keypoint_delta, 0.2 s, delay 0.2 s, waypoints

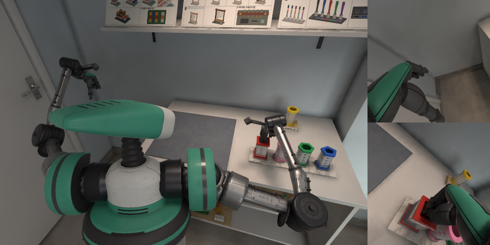R 350 677 745, 1 100 0, 32 0 95, 0, tips 16 54 120, 25 48 125, 5 36 119, -10 43 56, -22 42 51. L -506 496 991, 0 100 0, 0 0 -100, 96, tips 15 12 123, 21 -106 124, 4 -106 125, -13 -107 122, -28 -104 102. Base. Camera 784, -3 59 81, 100 5 0

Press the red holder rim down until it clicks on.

R500474500500500500500500500t499488504i498502500m502514507r500498506l501498506 L499501500500501500500501500 B500500500
